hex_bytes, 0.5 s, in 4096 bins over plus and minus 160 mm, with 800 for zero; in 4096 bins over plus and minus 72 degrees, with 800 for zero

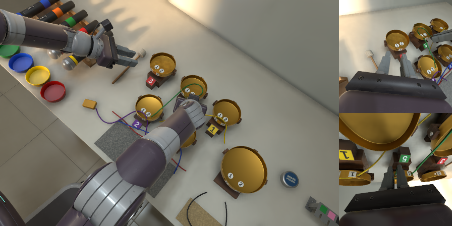R 137 669 327, 17 82 55, -95 0 30, 13. L -73 620 473, 80 57 20, 25 -1 -97, 30. Camera 749, 9 91 40, 100 -10 0

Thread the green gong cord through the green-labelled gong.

80E7F586C800800800DD5800800800800800800AEC
